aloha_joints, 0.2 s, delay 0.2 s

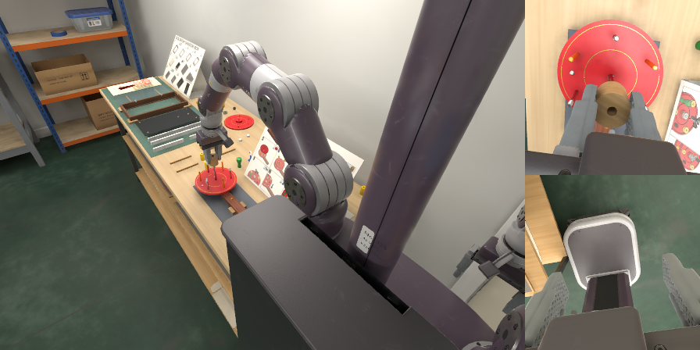R joints -17 16 33 117 0 14 17, 333 -104 154, 0 0 -100, 0 -100 0, 94. L joints 87 42 27 68 0 33 0, 85 701 148, 1 17 -99, 100 -5 0, 31. Torso joints 779. Base. Camera -267 -78 755, 46 62 -64, 81 -59 0
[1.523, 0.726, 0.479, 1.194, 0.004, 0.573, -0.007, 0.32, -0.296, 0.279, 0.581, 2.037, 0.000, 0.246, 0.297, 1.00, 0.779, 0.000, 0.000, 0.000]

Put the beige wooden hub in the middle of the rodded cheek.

[1.523, 0.769, 0.490, 1.175, 0.005, 0.539, -0.007, 0.00, -0.296, 0.279, 0.581, 2.037, 0.000, 0.246, 0.296, 1.00, 0.779, 0.000, 0.000, 0.000]
